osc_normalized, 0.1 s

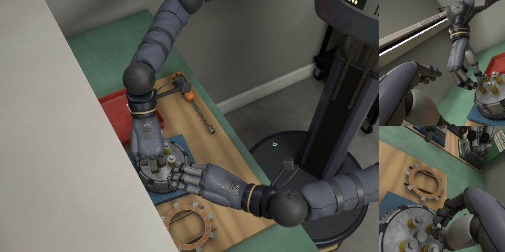R 590 -230 113, 0 0 -100, 66 75 0, 5, tips 16 36 124, 23 55 125, 6 58 125, -10 42 59, -21 40 53. L 610 -91 185, 15 -60 -78, -19 76 -62, 96, tips 15 12 123, 21 -106 124, 4 -106 125, -13 -107 122, -28 -104 102. Base. Camera 998 203 1117, -44 -36 -82, -63 78 0

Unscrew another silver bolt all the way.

[0.000, 0.000, 0.000, 0.006, 0.000, 0.314, 1.00, 0.000, 0.000, 0.000, 0.000, 0.000, 0.000, 0.000, 0.000, 0.000, 0.000, 0.004, -0.008, -0.001, 0.001, -0.008, 0.000, 0.000, 0.000, 0.000, 0.000, 0.000, -1.00, 0.000, 0.000, 0.000, 0.000, 0.000, 0.000, 0.000, 0.000, 0.000, 0.000, 0.000, 0.000, 0.000, 0.000, 0.000, 0.000, 0.000, 0.000]
